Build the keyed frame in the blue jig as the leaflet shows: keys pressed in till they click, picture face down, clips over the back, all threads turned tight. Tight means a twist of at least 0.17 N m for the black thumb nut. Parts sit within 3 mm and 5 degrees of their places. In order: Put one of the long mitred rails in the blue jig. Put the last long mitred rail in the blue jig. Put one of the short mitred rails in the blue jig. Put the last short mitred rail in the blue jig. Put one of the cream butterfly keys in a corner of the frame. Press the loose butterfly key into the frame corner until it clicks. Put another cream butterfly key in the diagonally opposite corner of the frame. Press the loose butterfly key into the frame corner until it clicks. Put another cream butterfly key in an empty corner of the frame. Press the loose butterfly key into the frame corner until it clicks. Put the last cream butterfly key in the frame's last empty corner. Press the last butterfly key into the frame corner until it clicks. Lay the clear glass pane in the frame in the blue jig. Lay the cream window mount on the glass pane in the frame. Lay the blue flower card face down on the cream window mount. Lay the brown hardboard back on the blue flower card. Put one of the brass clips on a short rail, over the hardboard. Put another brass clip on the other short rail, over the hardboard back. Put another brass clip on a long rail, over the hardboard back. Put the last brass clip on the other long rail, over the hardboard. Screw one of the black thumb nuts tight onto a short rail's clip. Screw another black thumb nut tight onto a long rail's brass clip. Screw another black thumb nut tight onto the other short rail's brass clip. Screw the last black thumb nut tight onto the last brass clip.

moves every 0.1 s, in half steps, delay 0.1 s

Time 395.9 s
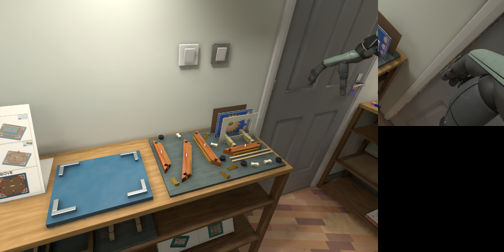C531 R652575464500600500441500581115t519487648i527625649m505626650r484626645e648556370

hold
R496500485
R492500463
R488500437
R483500414
R484500415
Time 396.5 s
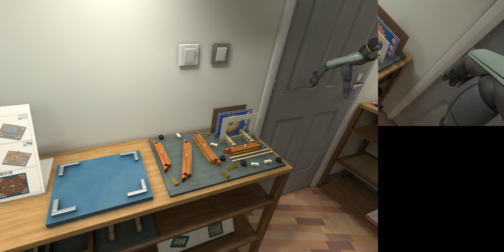C531 R650575454500600501441500581115t519487648i527625649m505626650r484626645e647562366

R488500435
R492500463
R496502485
hold
hold
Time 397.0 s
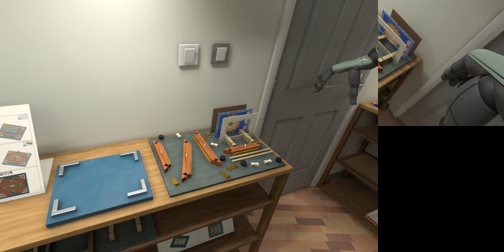C531 R648576442500600500441500581115t519487648i527625649m505626650r484626645e645570357

hold
B500500502
B500500508
B500500516
B500500524
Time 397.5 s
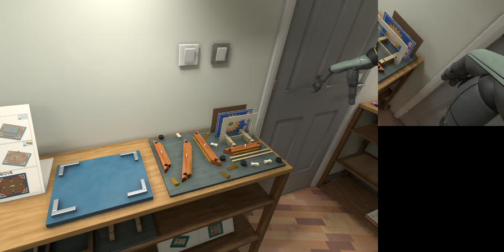C531 R646575442500600500440500580115t519487648i527625649m505626650r484626645e644570357

R497500500 B500500531
B500500538
R497498500 B500500544
B500500550
B500500555
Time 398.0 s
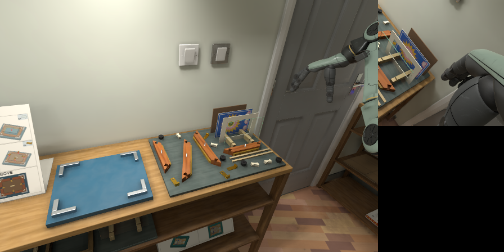C531 R619575443500600500428500569115t519487648i527625649m505626650r484626645e631570359

R499500499 B500500559
B500500561
R499500498 B500500564
B500500566
B500500567
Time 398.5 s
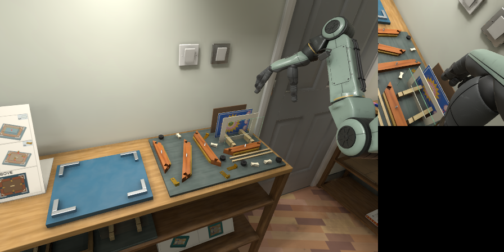C531 R584575436500600500415500552115t519487648i527625649m505626650r484626645e615570357

B500500567
B500500565
B500500563
B500500560
B500500556
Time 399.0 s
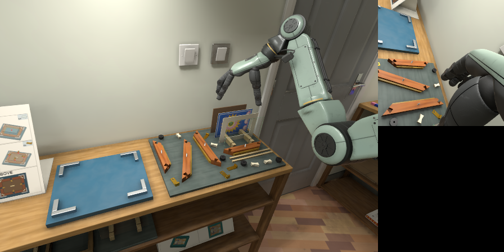C531 R543575418500600500404500527115t519487648i527625649m505626650r484626645e593570349

B500500552
B500500546
B500500540
B500500533
R502500502 B500500526
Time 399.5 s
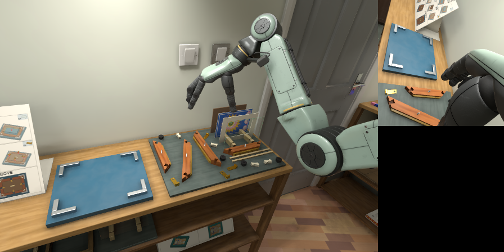C531 R521575401500600500401500511115t519487648i527625649m505626650r484626645e581570342

B500500518
B500500511
R502500502 B501500504
B507500500
B516500499
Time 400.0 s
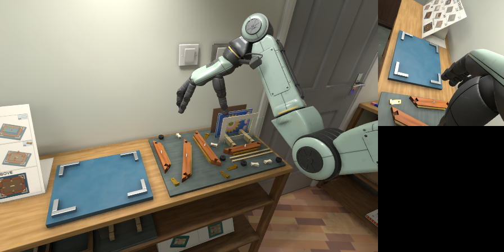C531 R516575397500600500400500507115t519487648i527625649m505626650r484626645e579570340

B526500499
B535500500
B543500500
B550500500
B555500499
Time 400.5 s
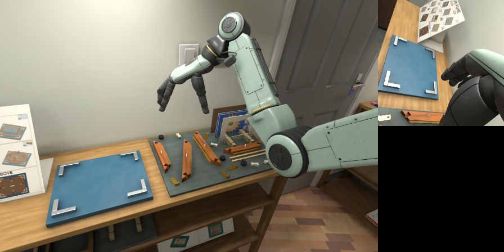C531 R498575398500600500400500507115t519487648i527625649m505626650r484626645e563570341

B557500499
B558500500
B558500500
B557500500
B553500500
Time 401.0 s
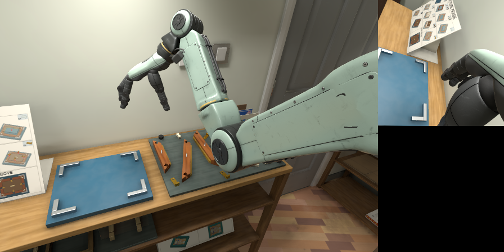C531 R467575401500600500400500507115t519487648i527625649m505626650r484626645e532570343

B547500500
B539500500
B531500500
B522500500
B512500499
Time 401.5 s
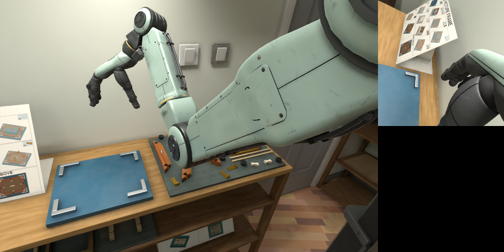C531 R444576402500600500400500507115t519487648i527625649m505626650r484626645e508570345

B504500498
B500500494
B499500487
B500500479
B500500472
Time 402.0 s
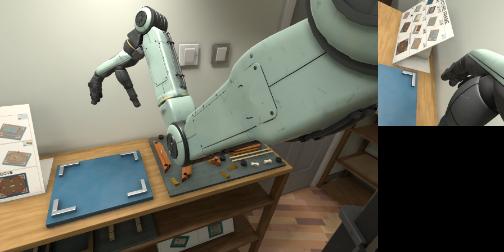C531 R447575406500600500400500510115t519487648i527625649m505626650r484626645e506570346

R500500502 B500500465
B500500459
B500500454
B500500449
R500500500 B500500444
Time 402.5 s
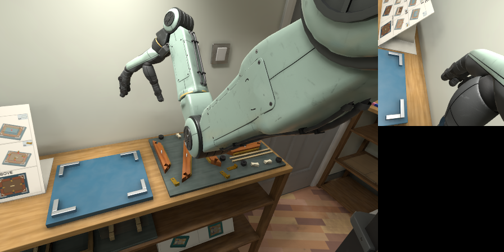C531 R466575421500600500403500525115t519487648i527625649m505626650r484626645e516570353

B500500440
B500500437
B500500435
B500500434
B500500433
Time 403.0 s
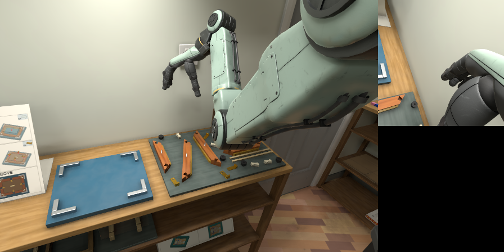C531 R505575440500600500413500549115t519487648i527625649m505626650r484626645e537570362

R500500500 B500500433
B500500434
B500500435
B500500438
B500500442
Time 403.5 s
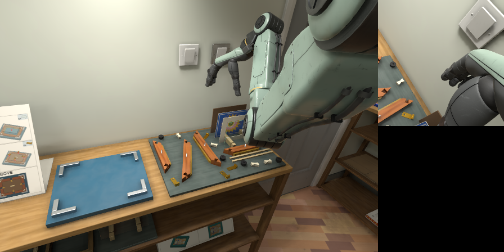C531 R546575448500600500428500569115t519487648i527625649m505626650r484626645e557570364

B500500446
B500500450
B500500455
R498500499 B500500462
B500500468
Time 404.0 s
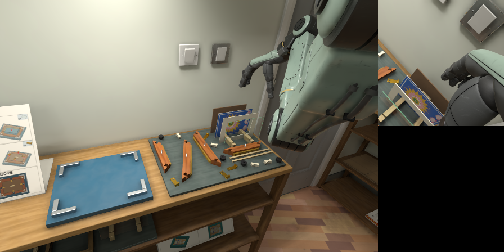C531 R576575447500600500442500581115t519487648i527625649m505626650r484626645e572570363

B500500475
R497498501 B500500482
R496498500 B500500489
R497500501
hold
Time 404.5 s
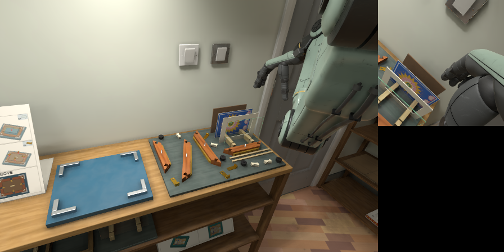C531 R586575446500600500447500585115t519487648i527625649m505626650r484626645e577570362

hold
hold
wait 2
Ri501500500m501500500r500488501
Ri502500500m502500500r500451492
Ri503500500m502500500r501431465
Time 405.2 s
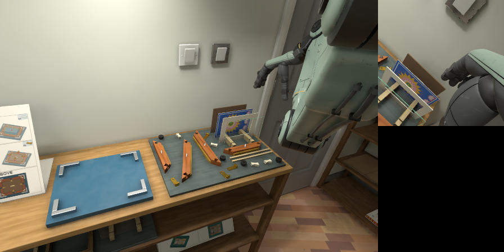C531 R586575446500600500447500585115t519487648i528625649m505626650r484623646e577570362

Rm502500500r503443438
Rr502474447
hold
Rr501500492
Ri500499500
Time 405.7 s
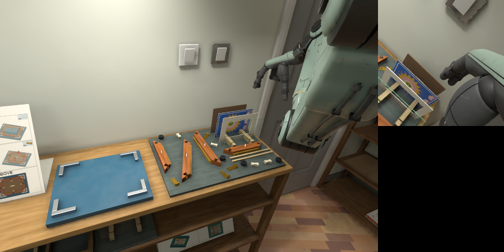C531 R586575446500600500447500585115t519487647i530625649m508626650r487548581e577570362

R487500494500494500500t500504501i500494501m500496500
R464498485500486500500t500507501i500491501m500493500
R434496474504476500500t500509501i500489500m500490500
R405496463512468500500t500510500i500490500m500490500
R388496453517464499500t500510500i500490500m500489500
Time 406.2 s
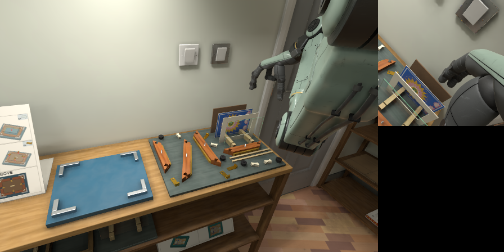C531 R578575443500600502438499579103t520494649i530614650m508618650r487548580e574572360

R379496449521462501500t500510500i500490500m500489500
R377496448520460503500t500510500i500490500m500489500
R379496449516460505500t500511500i500490500m500490500
R380498450513460506500t500511500i500489500m500490500
R381500453511458505500t500510500i500495500m500490500
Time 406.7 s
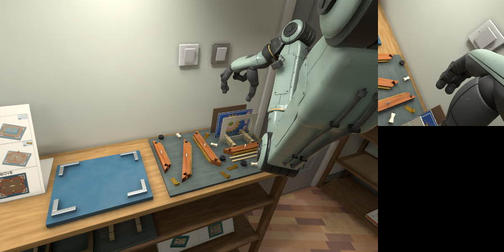C531 R546574430496598519415487551070t520511649i530598650m508601650r487548580e561582351

R391516457508460502500t500509500i500495500m500495500
R407538464501464498500t500502500i500496500m500495500
R433560475496472495500t500503500m500496500
R461574488491480492500m500498500r500500499
R480578497487486490500t501513498i500494499m500495499r500500497
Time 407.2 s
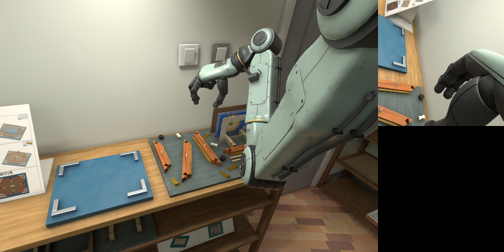C531 R519581420490597521403486519049t520521649i530589650m508590650r487548580e550587344

R488576500485488491500t500502500i501500500m500499500r499500500
R493576500485488491500r500500501
R493576500486488492500i500503500
R493574500485488493500m500501500
R493574500487490494500t500499500
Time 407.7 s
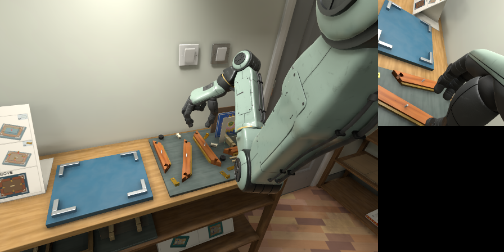C531 R516602419497600507400497507044t520525649i531588650m508588650r487548580e547587343

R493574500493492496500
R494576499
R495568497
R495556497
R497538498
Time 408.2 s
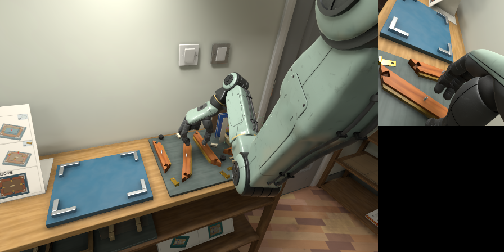C531 R514623418500600500400500501045t520524649i530588650m508589650r487548580e546588340

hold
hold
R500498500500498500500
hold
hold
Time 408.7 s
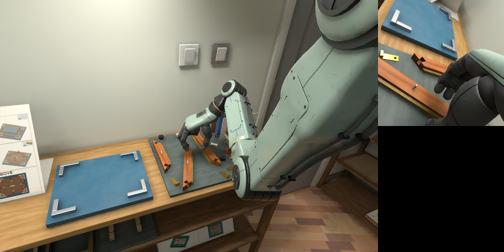C531 R514628418500600500400500501045t520524649i530588650m508589650r487548580e546589339

R496504491
R488510474
R482520456
R477528446500498500500
R479532454
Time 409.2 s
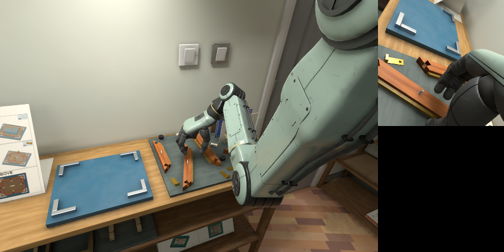C531 R511631411501600500400501501045t520524649i530588650m508589650r487548580e545592331

R488536474
R496536491
R501534498
R500522500
R500508500
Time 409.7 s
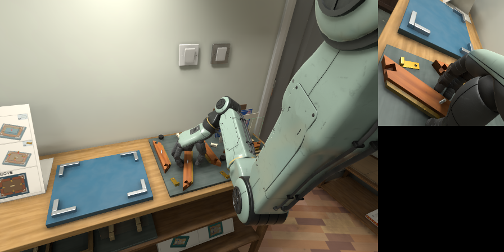C531 R509639406500600500400500500045t520524649i530588650m508589650r487548580e545593326

hold
hold
Rt500502500i500499500m500498500
Rt500505500i500496500m500495500
hold
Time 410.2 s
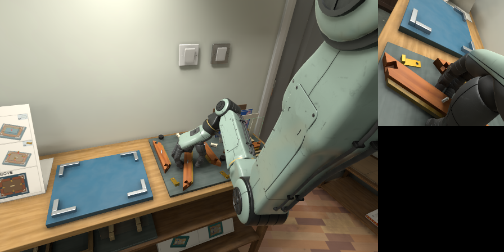C531 R508640406500600500400500500045t520524649i530588650m508588650r487548580e545593326

Rt500505500i500496500m500495500
Rt500504500i500496500m500501500
Rt500504500i500496500
Rt500505500i500496500
Rt500507498i500498499m500495499r500500499
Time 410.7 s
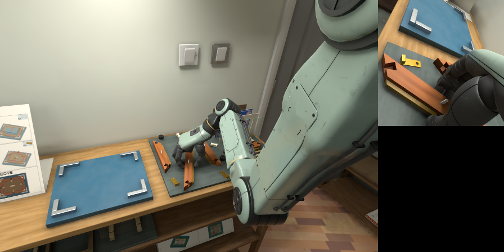C531 R509640406501600500400501500035t520529649i531582650m508585650r487548580e545593326

Rt501519495i499493498m500489497r500500497
Rt503529490i498487496m500485495r500500496
R500496500t503529490i498485496m499486495r500500496
R500480500t503529490i498484496m499485495r500500497
R500464500r500500497
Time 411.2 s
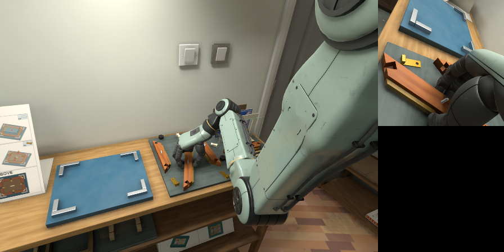C531 R509640406500600500400500500030t520533648i530582649m508582649r487548576e545593326

R500460500r500500497
R500464500r500501497
R500478500r500501497
hold
Rr500501497
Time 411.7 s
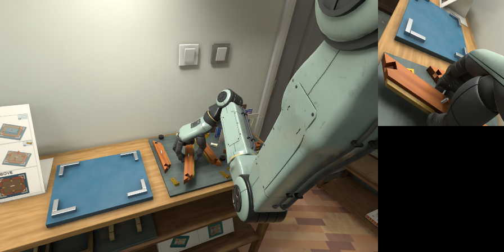C531 R509632406500600501400500500030t520533648i530582650m508582649r487549571e545593327

hold
R497494501
R493474500500502500500r499502499
R478458498500510500500
R438464497499526502500
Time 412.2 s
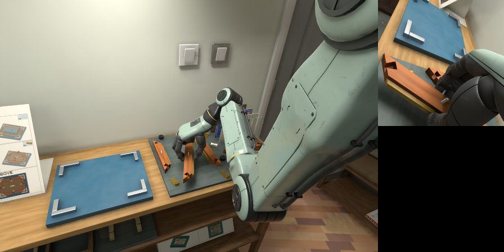C531 R508629406500600501400500501030t520533648i530582650m508582649r487551568e544593328

R400478495499540502500
R379490494502548501500
R375496494502552501500
R378498493501552503500
R379498494502550504500
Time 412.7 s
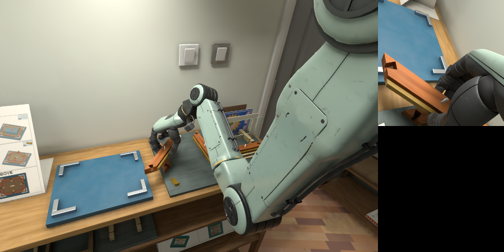C531 R482624405501600500407501537030t520533648i530582650m508582649r486552567e539594322

R381500495502548504500
R383500496502548504500
R385500496503548502500
R384500495503548502500
R385504496503546502500
